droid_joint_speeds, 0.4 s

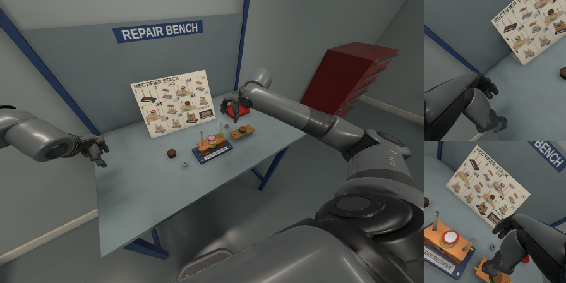R joints 32 71 -27 112 61 -65 30, 612 -292 188, 1 1 -100, 98 22 1, 65, tips 17 6 124, 27 87 125, 6 87 125, -13 40 66. L joints 77 88 -79 112 -113 56 -120, 558 246 172, 1 -1 -100, -99 -13 -1, 53, tips 17 -11 123, 27 -81 125, 6 -81 124, -13 -40 66. Torso joints 689. Base. Head -20 47. Camera 125 -27 594, 64 -23 -73, -34 -94 0

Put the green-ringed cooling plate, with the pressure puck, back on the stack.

[-0.11, 0.11, 0.15, -0.43, 0.33, 0.20, -0.53, 0.33, 0.000, 0.000, 0.000, 0.000, 0.000, 0.000, 0.000, 0.000, 0.000, 0.000, 0.000, 0.000, 0.00, 0.00, 0.00, 0.00, 0.00, 0.00, 0.00, 0.44, 0.000, 0.000, 0.000, 0.000, 0.000, 0.000, 0.000, 0.000, 0.000, 0.000, 0.000, 0.000, -0.001, 0.000, 0.000, 0.000, 0.00, 0.00]
